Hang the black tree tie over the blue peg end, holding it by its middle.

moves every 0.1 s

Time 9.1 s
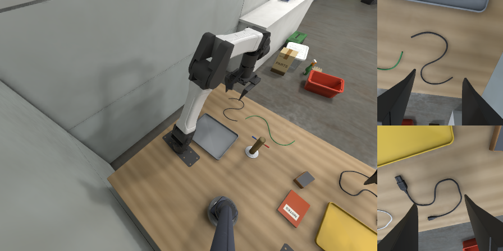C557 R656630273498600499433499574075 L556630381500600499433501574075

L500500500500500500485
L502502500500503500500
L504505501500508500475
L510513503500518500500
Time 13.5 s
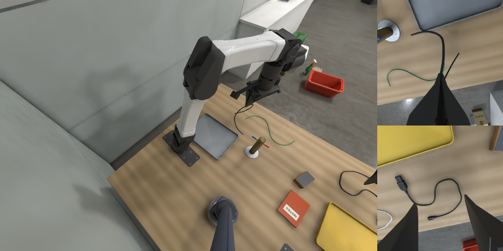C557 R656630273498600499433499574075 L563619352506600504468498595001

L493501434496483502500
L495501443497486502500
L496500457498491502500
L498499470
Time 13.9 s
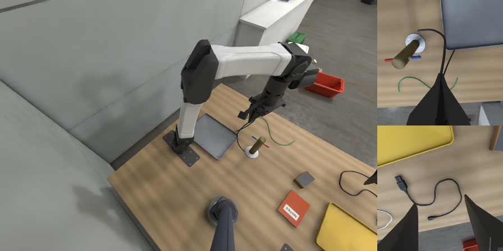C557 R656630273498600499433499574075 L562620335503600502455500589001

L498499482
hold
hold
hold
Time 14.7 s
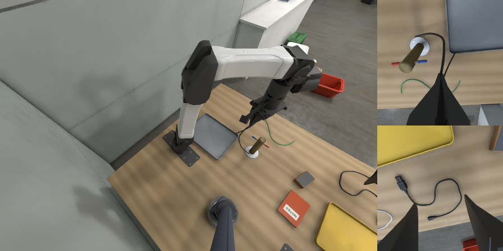C557 R656630273498600499433499574075 L562620332502600502454500589001

L514504487500500502500
L521508484
L523513485499500503500
L519519488499500503500
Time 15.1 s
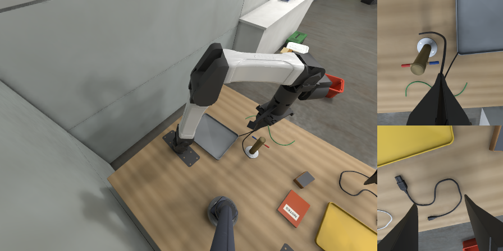C557 R656630273498600499433499574075 L568623328499600501454499589001

L513524491500500503500
L506523491500500502500
L499521490
L494517490
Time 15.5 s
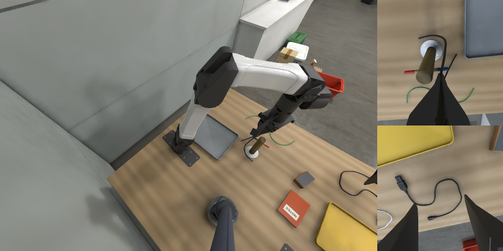C557 R656630273498600499433499574075 L570630325498600501454498589001

L494512492
L496506495
hold
hold
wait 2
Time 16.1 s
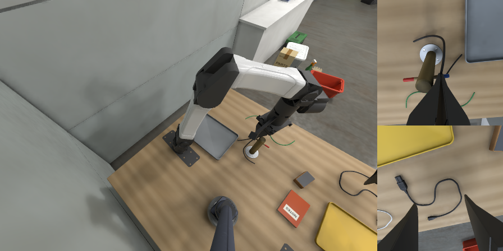C557 R656630273498600499433499574075 L569631324497600501454498589001

L498501497500500501510
L498501497500500501509
hold
L499503494498500500500
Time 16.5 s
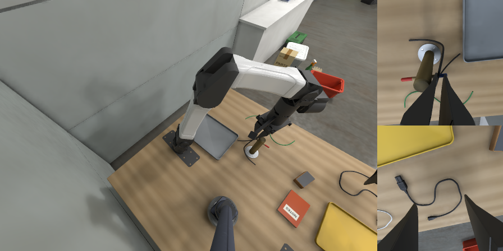C557 R656630273498600499433499574075 L568631325496600502454496589010

L500502495
L500498495498500499500
L500492495498500497500
L500478495498500495500
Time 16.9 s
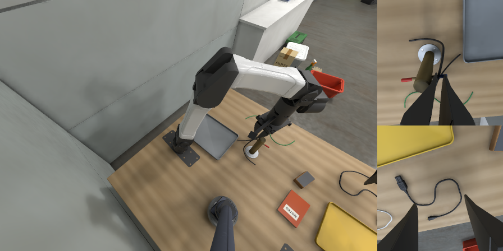C557 R656630273498600499433499574075 L568631325497600502454497589010

L499463496499500493540
L491456502499500491540
L480458509499500490540
L468468515500500491537
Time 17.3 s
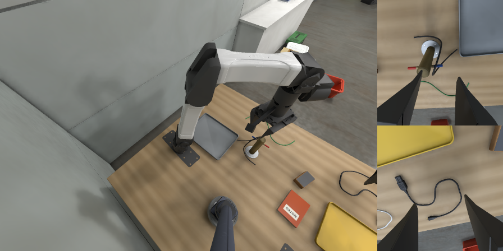C557 R656630273498600499433499574075 L565619326506600501454501589066

L462478520
L461489518500500498500
L470495513500500499500
L481498507
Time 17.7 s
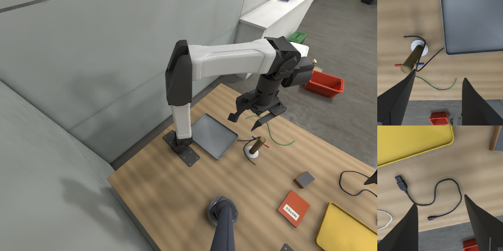C557 R656630273498600499433499574075 L554615332510599503454502589075

hold
L494499501
hold
hold
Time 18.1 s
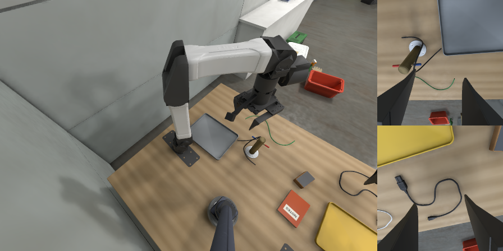C557 R656630273498600499433499574075 L553614332510599503454502589075

hold
hold
hold
hold
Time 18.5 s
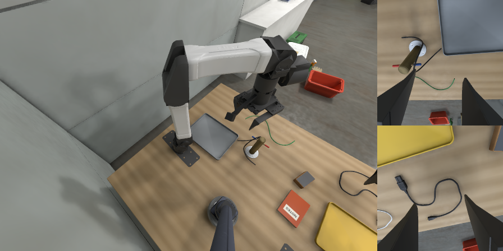C557 R656630273498600499433499574075 L553614332510599503454502589075

hold
hold
hold
hold
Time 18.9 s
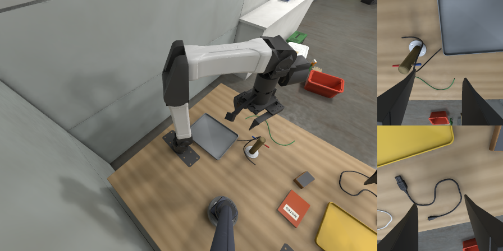C557 R656630273498600499433499574075 L553614332510599503454502589075

done
